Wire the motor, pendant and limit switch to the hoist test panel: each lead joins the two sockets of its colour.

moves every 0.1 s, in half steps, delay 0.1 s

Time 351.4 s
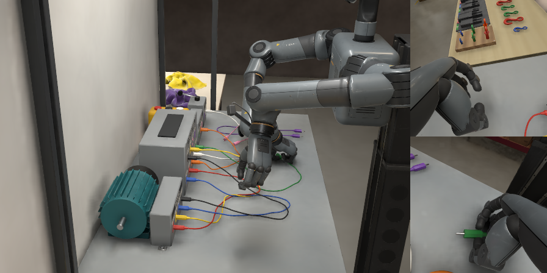C524 R577712681489592537599508509005t518531607i525561608m506543575r487540566e559623730 L528661542464593509481483597010t517472608i526435609m506456575r487459567e617588526

Ri500496501
Rt500498501i500499500
Rt500508497i499491495m500500498r500500499
Rt502518491i499483488m500500497r500500497
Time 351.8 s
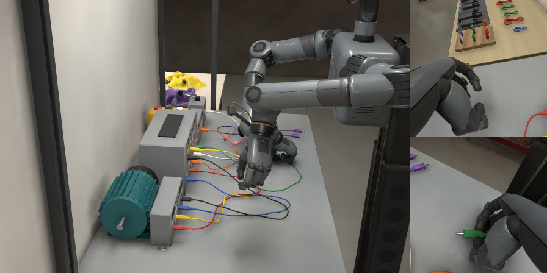C524 R577712681489592537599508509003t518531607i525558609m506543575r487540566e559623730 L528661542464593509481483597010t517472608i526435609m506456575r487459567e617588526

Rt503524487i498478484
Rt504523488m500500497r500500497
Rm500500497r500500497
Rm500500497
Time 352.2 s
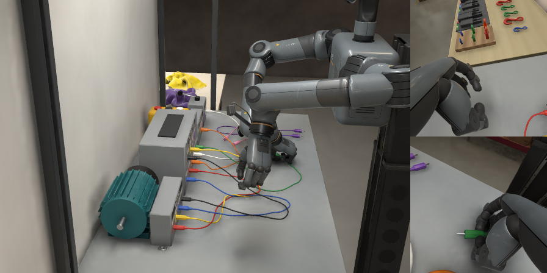C524 R577713681489592537599508509000t516534605i525555607m506544572r487540564e559623730 L527661542464593509481483597010t517472608i526435609m506456575r487459567e617588526

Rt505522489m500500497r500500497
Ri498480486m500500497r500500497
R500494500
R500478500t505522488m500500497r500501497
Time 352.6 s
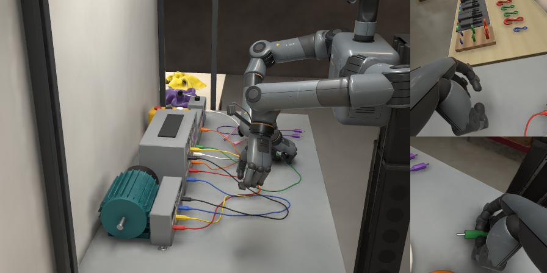C524 R577712681489592537599508509000t516535606i525555608m506544568r487540560e559623731 L528661542464593509481483597010t517472608i526435609m506456575r487459567e617588526

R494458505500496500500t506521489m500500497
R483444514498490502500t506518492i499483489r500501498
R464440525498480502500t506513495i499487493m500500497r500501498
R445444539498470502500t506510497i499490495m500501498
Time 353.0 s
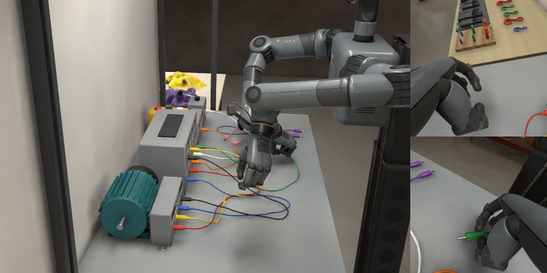C524 R575705682487592536599508513000t512535606i525554608m506544565r487541557e559618733 L528661542464593509481483597010t517472608i526435609m506456575r487459567e617588526

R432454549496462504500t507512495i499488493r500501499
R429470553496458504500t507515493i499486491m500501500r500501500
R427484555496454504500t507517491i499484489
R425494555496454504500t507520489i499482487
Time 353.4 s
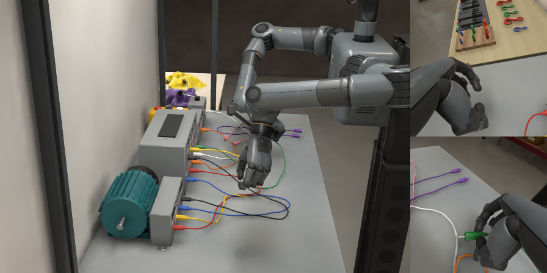C524 R559695693475593527590512542000t513534607i525555609m506545563r486543556e561604740 L528661542464593509481483597010t517472608i526435609m506456575r487459567e617588526

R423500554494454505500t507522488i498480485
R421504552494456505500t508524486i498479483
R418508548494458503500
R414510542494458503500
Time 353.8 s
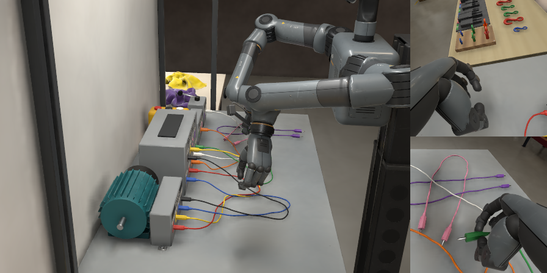C524 R544695703466593514573516566000t511536606i525554608m506545563r486543556e564600745 L528661542464593509481483597010t517472608i526435609m506456575r487459567e617588526

R409512533496464502500
R406514521496474502500
R413518510498484502500
R430522505498492500500e481516474
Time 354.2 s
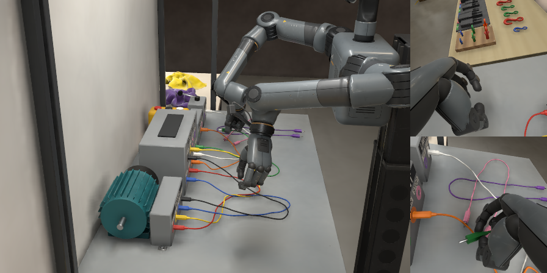C524 R521698710463593501553520583000t510537606i525554608m506545563r486543556e564600745 L528661542464593509481483597010t517472608i526435609m506456575r487459567e617588526

R450524503
R470522501500500502500
R486516501
R496508500t511518491i499482487
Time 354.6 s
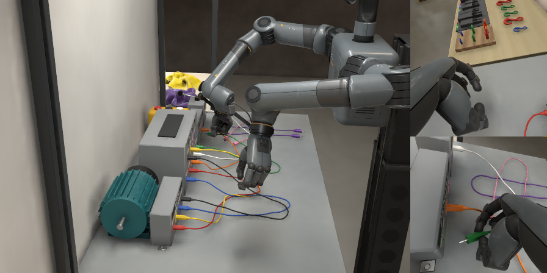C524 R512702711464593500551520584000t510537606i525554608m506545563r486543556e562602742 L527661542464593509481483597010t517472608i526435609m506456575r487459567e617588526

Rt510514493i499485490m500501499r500501499
Rt510510496i499489493
Rt509509496i499490493
hold
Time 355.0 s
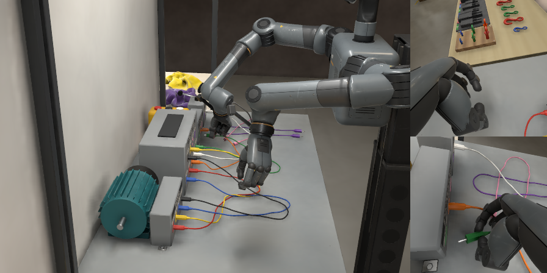C524 R511703711463593500551520584000t512535607i525554609m506546562r486544555e562603741 L528661542464593509481483597010t517472608i526435609m506456575r487459567e617588526

hold
hold
Rm500499501r500499501
hold
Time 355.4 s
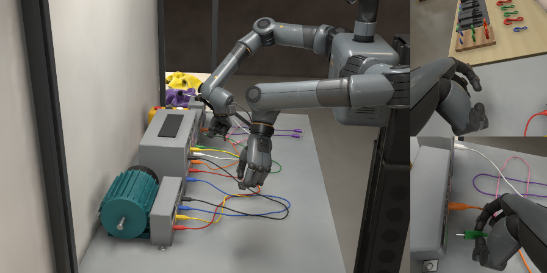C524 R511703711463593500551520584000t515534607i525555609m506546562r486543555e562603741 L528661542464593509481483597010t517472608i526435609m506456575r487459567e617588526

hold
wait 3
R496500500500498496500
R490502503499498492500
R488502503499498492500
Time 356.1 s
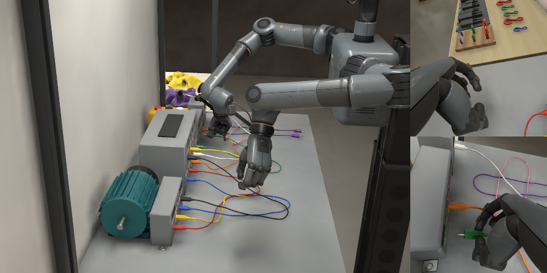C524 R511703711465594500550519584000t515534607i525555609m506545563r486543556e561604741 L528661542464593509481483597010t517472608i526435609m506456575r487459567e617588526

R486500503499498494500
R488500501
R490500501
R490500501
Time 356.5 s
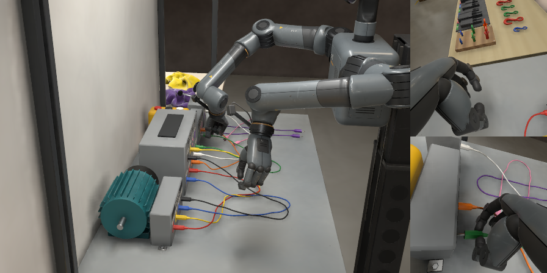C524 R508703711468595499551518584000t515534607i525555609m506545563r486543556e561605740 L527661542464593509481483597010t517472608i526435609m506456575r487459567e617588526

R490500501
hold
Rt504513494i499488493
Rt505516492i499486491
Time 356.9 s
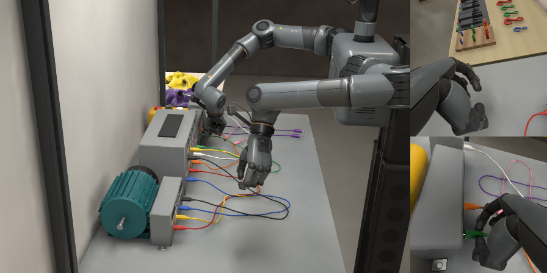C524 R507703711468595499551518584000t515534607i525555609m506545563r486543556e560605739 L528661542464593509481483597010t517472608i526435609m506456575r487459567e617588526

Rt505518491i499484490
R496498500500502500500t506521488i498481486
R494498501500508500500t507523487i498479485
R490498499500514500500t507523486i498478483
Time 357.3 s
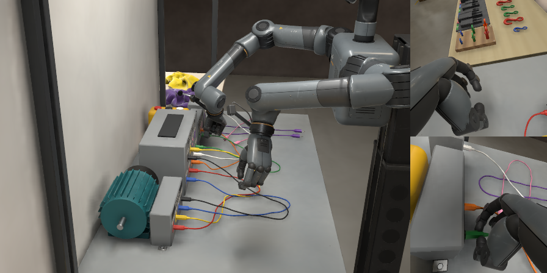C524 R507703712468595500552518584000t513535607i525555608m506545563r486543556e560605739 L528661542464593509481483597010t517472608i526435609m506456575r487459567e617588526

R486498497500518500500
R484498496500518500500
R482500498500514500500
R484500498500508500500
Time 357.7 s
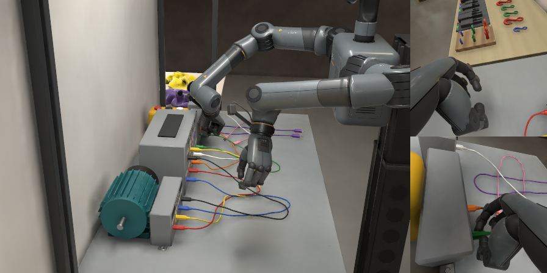C524 R505703712469595504562517576000t510538605i525554608m506545563r486543556e559607737 L528661542464593509481483597010t517472608i526435609m506456575r487459567e617588526

R484498498500504500500
R482498498
R480500498
R478500498t512519490i498477483
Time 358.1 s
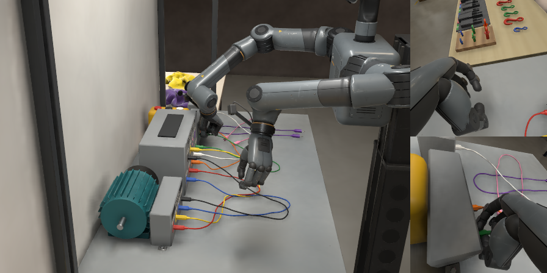C524 R503703712470595505565517574000t508540603i525554608m506545563r486543556e559608735 L528661543463593509481483597010t517472608i526435609m506456575r487459567e617588526

R482500498
hold
hold
Rt513520489i498476482
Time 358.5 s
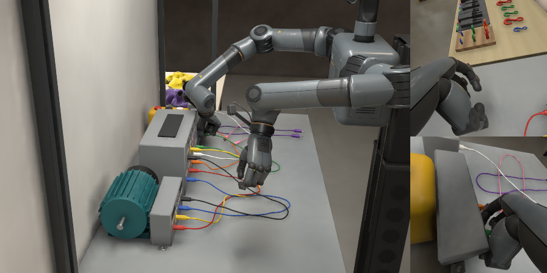C524 R501703712469595505565517574000t508540604i525555609m506545563r486543556e558609734 L528661542464593509481483597010t517472608i526435609m506456575r487459567e617588526

hold
hold
hold
hold
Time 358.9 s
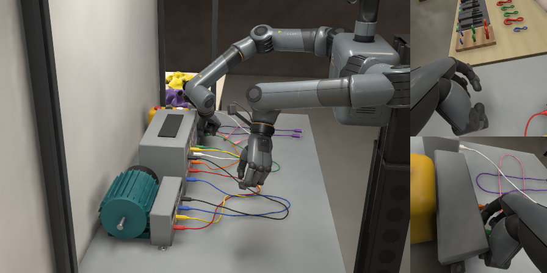C524 R501703712469595505565517574000t508540604i525555610m506545563r486543556e558609734 L528661542464593509481483597010t517472608i526435609m506456575r487459567e617588526

hold
R492502497
R490502497
R488500497
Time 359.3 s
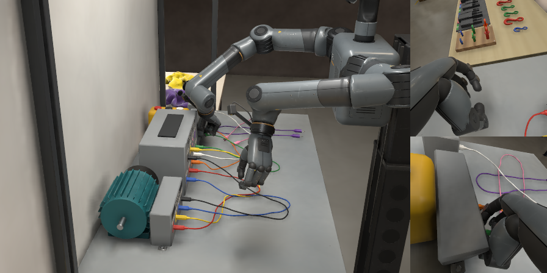C524 R501703712469595505565517574000t508540604i525555610m506545563r486543556e558609734 L528661542464593509481483597010t517472608i526435609m506456575r487459567e617588526

R486500497
hold
hold
R492500499500490502500
R498500500500480502500
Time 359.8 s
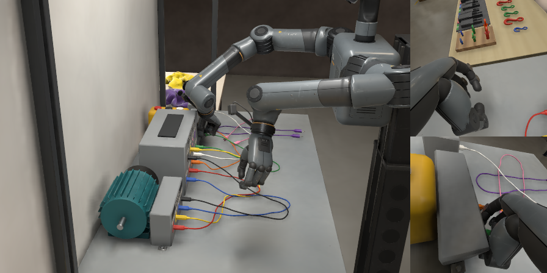C524 R501703712469595505565517574000t508541604i525555610m506545563r486543556e558609734 L528661542463593509481483597010t517472608i526435609m506456575r487459567e617588526

R502500500500480500500
R502500500500484498500
R502500498500488500500t512521488i498475480
R502502500500494500500
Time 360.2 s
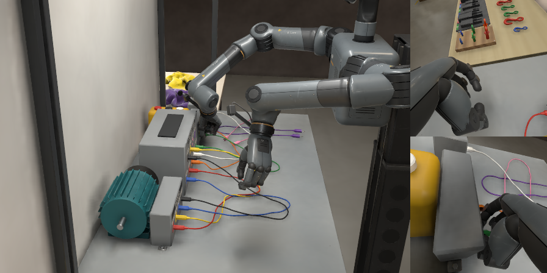C524 R501703712469595501556517581000t509539605i525555610m506545563r486543556e559607736 L528661542464593509481483597010t517472608i526435609m506456575r487459567e617588526

L498500500
hold
hold
Rt510515492i499482486m500500503r500499502
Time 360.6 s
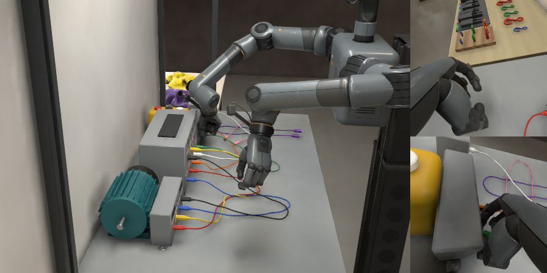C524 R502703712469595501554517582000t510539606i525555610m506545563r486543556e559607736 L527661542464593509480483597010t517472608i526435609m506456575r487459567e616588526

Rt507501499i500497495m500498507r500499505
Rt507491502i501508499m500500508r500498509
Rt507490503i501510499m500500506r500499508
Rt507490502i501510500m500500506r500499506
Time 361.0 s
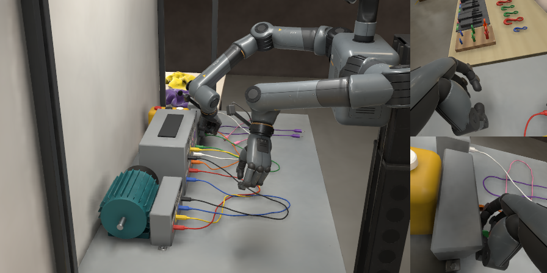C524 R502703712469595500554517583000t512535606i525557609m506543569r487541561e559607736 L527661542464593509481483597010t517472608i526435609m506456575r487459567e616588526

Rt504493501i500505500r500500504
R498498500t504495500i500501500m500500503 L502500500
Rr500500501
R498500500t502498500r500500499
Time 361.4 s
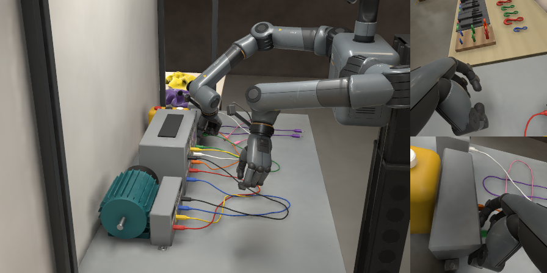C524 R502703712469595501553517583011t518526608i526565609m506543575r487540567e559607736 L528661542464593509481483597010t517472608i526435609m506456575r487459567e617588526

R502496500t502499500
R518486500t502500500i500499500
R540476498t501501500
R566464496500494500500t499502500
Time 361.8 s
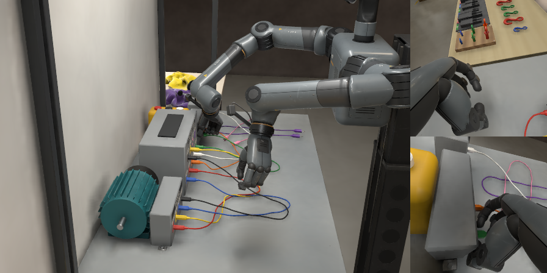C524 R505701711469595501553517583012t520525608i526565609m506544575r487540567e561604739 L527661542464593509481483597010t517472608i526435609m506456575r487459567e617588526

R582458494502482502500t498502500
R576468499506464501500t498502500
R563482504508448501500
R551494509508438503500
